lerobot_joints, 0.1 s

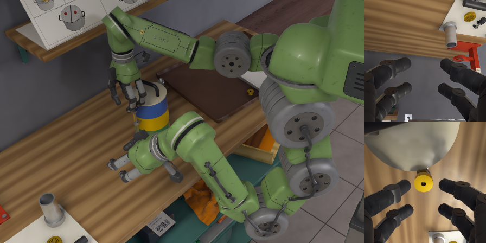R joints -26 51 21 40 128 142 -16, 623 85 200, 1 7 -100, -98 20 0, 34, tips 19 -25 146, 18 25 147, -18 25 147, -18 -25 147. L joints 39 -15 32 140 151 146 16, 421 322 276, 75 1 -67, -2 100 0, 35, tips 18 26 147, 18 -26 146, -18 -26 146, -18 26 146. Torso joints 742. Base. Camera -103 784 997, 45 -59 -67, -83 -56 -6
{"right_j1.pos": -26.2, "right_j2.pos": 51.0, "right_j3.pos": 21.5, "right_j4.pos": 40.0, "right_j5.pos": 128.2, "right_j6.pos": 141.7, "right_j7.pos": -16.3, "right_grip.pos": 27, "right_thumb_x.pos": 18.8, "right_thumb_y.pos": -25.2, "right_thumb_z.pos": 146.5, "right_index_x.pos": 18.4, "right_index_y.pos": 25.1, "right_index_z.pos": 146.5, "right_middle_x.pos": -18.4, "right_middle_y.pos": 25.2, "right_middle_z.pos": 146.7, "right_ring_x.pos": -18.4, "right_ring_y.pos": -24.6, "right_ring_z.pos": 146.8, "left_j1.pos": 38.6, "left_j2.pos": -15.4, "left_j3.pos": 32.2, "left_j4.pos": 139.9, "left_j5.pos": 150.7, "left_j6.pos": 146.3, "left_j7.pos": 16.1, "left_grip.pos": 28, "left_thumb_x.pos": 18.4, "left_thumb_y.pos": 25.8, "left_thumb_z.pos": 146.6, "left_index_x.pos": 18.4, "left_index_y.pos": -25.7, "left_index_z.pos": 146.5, "left_middle_x.pos": -18.4, "left_middle_y.pos": -25.7, "left_middle_z.pos": 146.5, "left_ring_x.pos": -18.4, "left_ring_y.pos": 25.7, "left_ring_z.pos": 146.5, "t1.pos": 742.3, "forward.pos": 0.0, "left.pos": 0.0, "turn_left.pos": 0.0}

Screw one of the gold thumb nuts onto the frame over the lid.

{"right_j1.pos": -25.9, "right_j2.pos": 49.9, "right_j3.pos": 24.9, "right_j4.pos": 36.6, "right_j5.pos": 128.9, "right_j6.pos": 142.8, "right_j7.pos": -44.3, "right_grip.pos": 27, "right_thumb_x.pos": 18.8, "right_thumb_y.pos": -25.0, "right_thumb_z.pos": 146.4, "right_index_x.pos": 18.4, "right_index_y.pos": 25.0, "right_index_z.pos": 146.5, "right_middle_x.pos": -18.4, "right_middle_y.pos": 24.8, "right_middle_z.pos": 146.8, "right_ring_x.pos": -18.4, "right_ring_y.pos": -24.9, "right_ring_z.pos": 146.9, "left_j1.pos": 38.6, "left_j2.pos": -15.4, "left_j3.pos": 32.0, "left_j4.pos": 139.9, "left_j5.pos": 150.9, "left_j6.pos": 146.1, "left_j7.pos": 16.2, "left_grip.pos": 29, "left_thumb_x.pos": 18.4, "left_thumb_y.pos": 26.4, "left_thumb_z.pos": 146.9, "left_index_x.pos": 18.4, "left_index_y.pos": -25.8, "left_index_z.pos": 147.0, "left_middle_x.pos": -18.4, "left_middle_y.pos": -25.8, "left_middle_z.pos": 147.0, "left_ring_x.pos": -18.4, "left_ring_y.pos": 25.8, "left_ring_z.pos": 147.0, "t1.pos": 742.8, "forward.pos": 0.1, "left.pos": 0.1, "turn_left.pos": 0.0}
